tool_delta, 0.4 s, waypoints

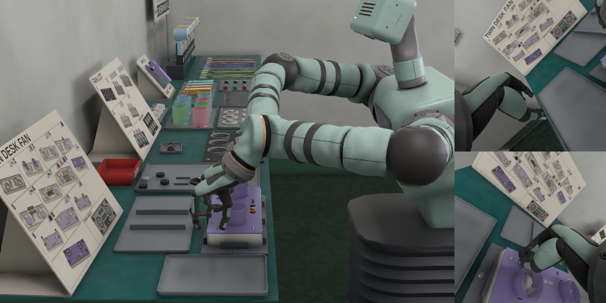R -30 523 1319, 1 100 1, -92 0 38, 10, tips 12 23 104, 13 55 105, 5 36 56. L -38 487 1132, 0 100 0, 100 0 -3, 18, tips 13 -17 105, 13 -61 105, 5 -36 62. Base. Camera 618, 0 29 96, 100 1 0

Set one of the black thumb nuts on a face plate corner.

R505500525499501500490t501504499i501496499m500500500 L501500500500500500499t500500500i500500500m500500499 B500500500
